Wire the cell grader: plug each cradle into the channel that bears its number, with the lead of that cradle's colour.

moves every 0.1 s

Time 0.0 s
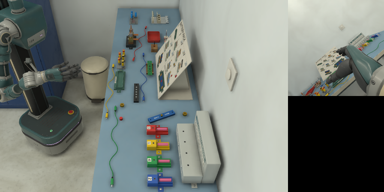C544 R407710530573498568564467431096t515488623i521606624m504606625r487607622l472604602e297770541

R500499501
Rm500498500
Ri498500500m500481499r500489501l500498501
Ri496500500m500456485r500458494l502476507
R499500502i495500500m502444462r502436467l506446496
Rm502458456r503448447l507438468
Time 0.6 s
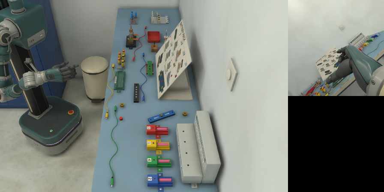C544 R407710530573498568564467431076t515488623i517605624m505553601r488551604l476564606e297770541

Ri498500500m502481468r502475456l504461454
Rl502488462
Rm500499493
Ri499499500m500500495r500501495l501501494
R503499503498501501500t500506501i499494501l500500498
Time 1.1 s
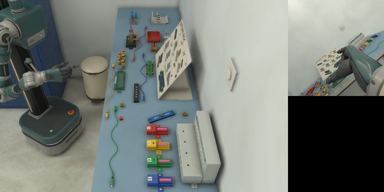C544 R407710530573499568564467431071t515488623i515604624m506544575r490540568l479539560e297771542

R508500505496502503500t500511501i500489501
R513500507493503506500t500512501i500486499
R517501510491504509500t500511499i500487493
R521501511489505510500t500511493i500487485
R523502512488505511500t500513486i501488485
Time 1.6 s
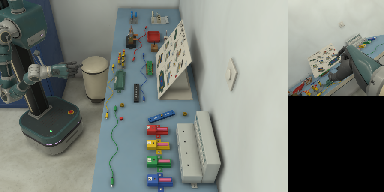C544 R416711534576520562564465432041t515507621i515582615m506544574r490540567l478539560e306770539

R524502512487505512500t500511484i501490490
R524501512487506512500t501509488i502490496
R524501512487506512500t501511494i501491499
R524501512487506512500t501510498i501494500
R525502512487506512500t501508500
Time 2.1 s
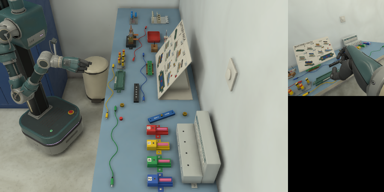C544 R430714539574550545565464433017t517524606i517569608m506544574r490540567l478539560e325766535

R525502513488506511500t500506498i501492497m500500499r500500498l501500499e533483486
R523497516488504510500t500496500i500498500m501500500r500500499l501500500e522465453
R518499513490503509500t501500500i500499500e508438419
R515503506492504508500t501501501m500500501r500500501e504426422
R516505504491505509500e515434451
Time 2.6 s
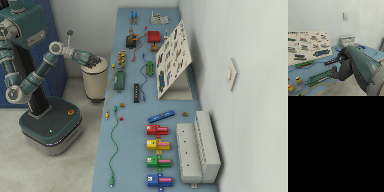C544 R441715544567569527565462435013t518526607i517566608m507543574r490540566l479539560e336742508

R520503509489505511500t500508497i501491496m499500499r500500499l500500499e530449479
R523502512488505512500t500501500i500501500m499500500r500500499l499500500e538462497
R525502513488506512500i500502501m500500501r500501500l500500501e541466507
R525502513487506512500m500500501r500500501l500500501e540465511
R524501512487505512500e538464514
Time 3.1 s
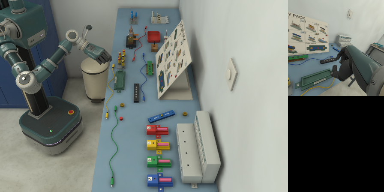C544 R453717549552586503567462436011t518528607i518566608m506543575r490540566l478539560e356719506

R524501512487505512500e536464518
R524501513487505511500e535464523
R523501513488505510500e531465524
R520501511490505510500e526468524
R516501508492504508500e520472521
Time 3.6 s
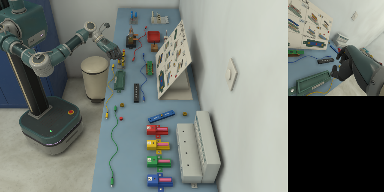C544 R465718553533592480569462438012t518528607i518566608m506543575r490540566l478539560e374700518

R512500507493503505500e514479517
R507500505496502503500
R502499503
hold
hold
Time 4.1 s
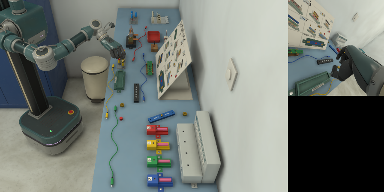C544 R467719554528592474569462438012t518528607i518566608m506543575r490540566l478539560e378694523

hold
hold
hold
R499499502
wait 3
B501500502
B503500509
B506500520
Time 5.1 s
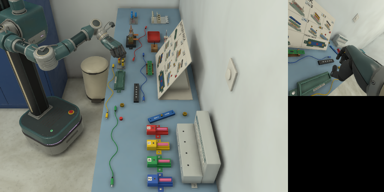C544 R469718557529592475570462440012t518528607i518566608m506543575r490540566l478539560e379694524

B510499531
B513499540
B516499548
B519500556
B521500564
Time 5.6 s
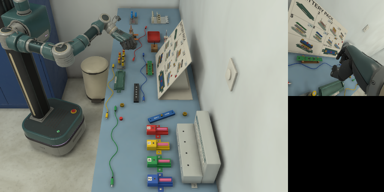C544 R482718577533592480578462451012t518528607i518566608m506543575r490540566l478539560e399694532

B522500570
B523500574
B525500576
B526500578
B526500579
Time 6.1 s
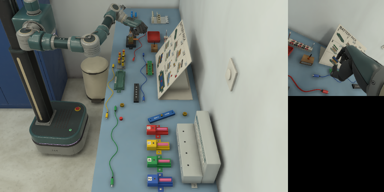C544 R497719625537592491590462477012t518528607i518566608m506543575r490540566l478539560e430694553

B525500579
B524499576
B523499572
B522500567
B520500562
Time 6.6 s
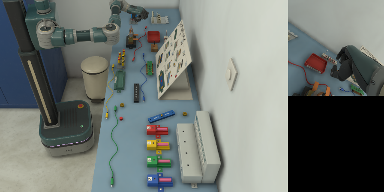C544 R498718669538592501592462503012t518528607i518566608m506543575r490540566l478539560e453694582

B517500555
B515499546
B512499537
B509499527
B505500517
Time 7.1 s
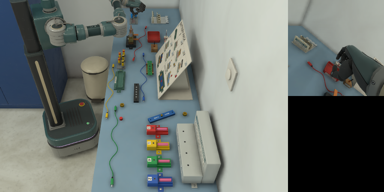C544 R493719692538592507591462516012t518528607i518566608m506543575r490540566l478539560e463694602

B502500507
hold
hold
hold
hold
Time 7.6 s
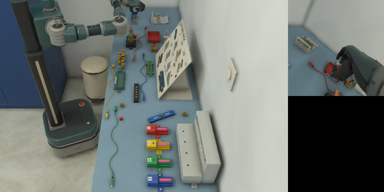C544 R493718693538592507591462517012t518528607i518566608m506543575r490540566l478539560e463694603

hold
hold
R501506505500502500500e498497505
R503513510500504501500e496492512
R506519516500506501500e492491521
R508524519500508501500
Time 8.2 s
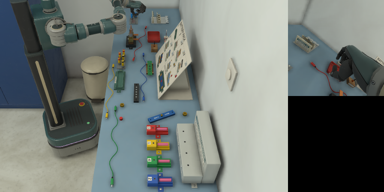C544 R495724697537593505592463512012t518528607i518566608m506543575r490540566l478539560e461691608

R509528521500509501500e484498533
R510532521500509501500e481502533
R509528514500509501500e482512529
R506528506500507501500
R504522501500505501500
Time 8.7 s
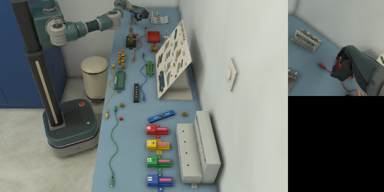C544 R500738706535594499594465498012t518528607i518566608m506543575r490540566l478539560e453695623

R502516499500504500500
R501508499
hold
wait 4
R499499499
hold
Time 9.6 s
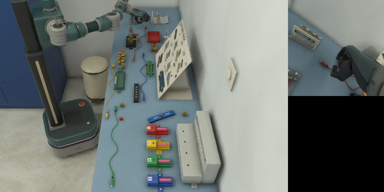C544 R501744705535594498594465494012t518528607i518566608m506543575r490540566l478539560e451698625

R499499499
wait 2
R498500501500500502500
R497502503500499503500
R497504506500498505500
R497505508501498506500
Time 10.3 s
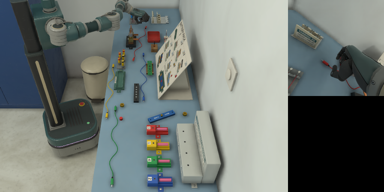C544 R500745707530595498595470495012t518528607i518566608m506543575r490540566l478539560e450698626

R495505509501498507500
R495506509500497507500
R496506508500497506500
R496505507501498506500
R496503506501499505500
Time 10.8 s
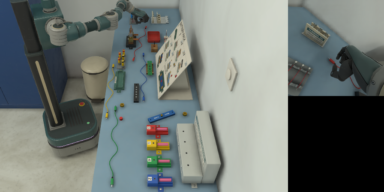C544 R498749711519598500598481499012t518528607i518566608m506543575r490540566l478539560e447699630

R498502503500499503500
hold
R499499500
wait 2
R499500499
R500500499
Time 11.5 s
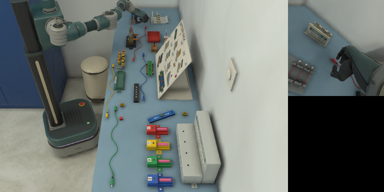C544 R497750713515599500599485500012t518528607i518566608m506543575r490540566l478539560e446699631

R500501498
R501502498
R502503498
R502503498
R501503498
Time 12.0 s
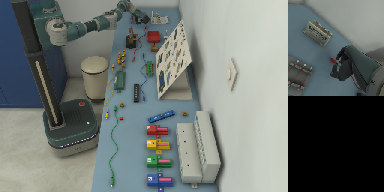C544 R499751712515599500599485500012t518528607i518566608m506543575r490540566l478539560e446700631

R502504497
R502504497
R502503498
R502503498
R501504498
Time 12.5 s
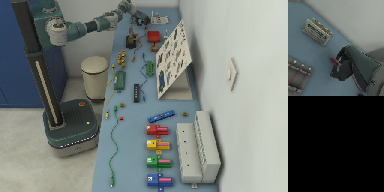C544 R500753712515599500599485500012t518528607i518566608m506543575r490540566l478539560e446701630

R502504497
R502504497
R502504497
R502504498
R502503498
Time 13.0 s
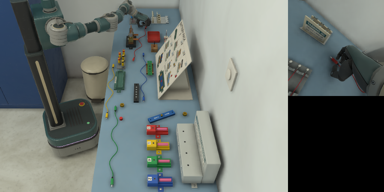C544 R502756711515599500599485500012t518528607i518566608m506543575r490540566l478539560e447702630

R501503498
R502503497
R502503497
R502503498
R502504498
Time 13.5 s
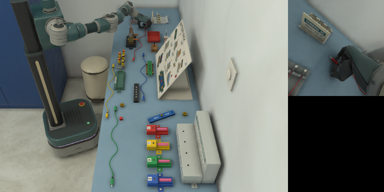C544 R503758710515599500599485500012t518528607i518566608m506543575r490540566l478539560e447703629

R502504498
R502504497
R498499499
hold
Rt499499500
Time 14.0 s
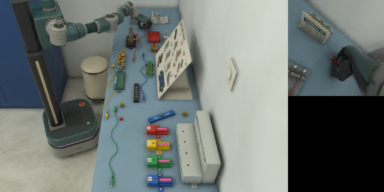C544 R504759709515599500599485500012t518528606i518566608m506543575r490540566l478539560e447703629

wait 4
R499500499
R499501499500500499500
R499502499
R499503499
R499499499t501500501
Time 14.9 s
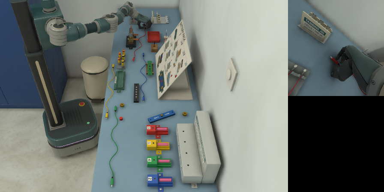C544 R503759709516599500599484500012t517528606i518566608m506543575r490540566l478539560e447704629

hold
hold
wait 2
R499500500
Rt500505500i500495500
hold
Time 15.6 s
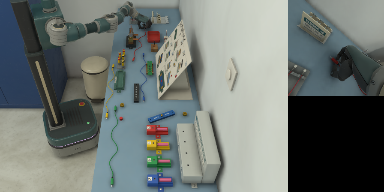C544 R503759709516599500599484500009t518530607i518564608m506543575r490540566l478539560e447704629

Ri500495500
Ri501495500
Rt500501500i501495500
Rt500501500i501494500
Rt500503500i500494500
